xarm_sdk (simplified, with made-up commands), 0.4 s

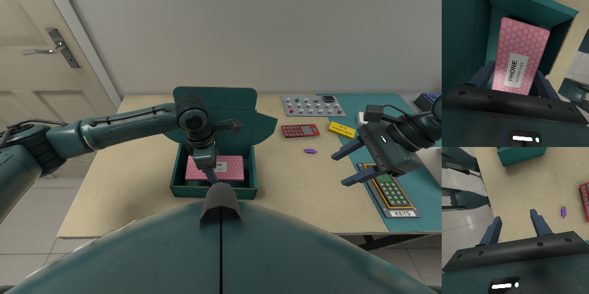R 335 -289 161, 1 41 -91, 100 -4 0, 60. L 395 19 74, -1 -20 -98, -100 0 1, 84. Base. Head 0 52. Camera 105 0 538, 61 0 -79, 0 -100 0
right.set_servo_cartesian([334.8, -289.1, 160.6, -179.9, -24.4, 87.6])
right.set_gripper_position(466)
left.set_servo_cartesian([395.1, 18.7, 74.0, 179.3, -11.5, -90.1])
left.set_gripper_position(648)
base.move(0.0, 0.0, 0.0)
head.move(0.0, 52.0)

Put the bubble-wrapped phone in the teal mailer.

right.set_servo_cartesian([334.7, -289.0, 160.7, -179.9, -24.4, 87.6])
left.set_servo_cartesian([395.1, 19.5, 22.0, 179.8, -11.4, -90.4])
left.set_gripper_position(741)
base.move(0.1, -0.2, 0.0)
head.move(0.1, 52.0)
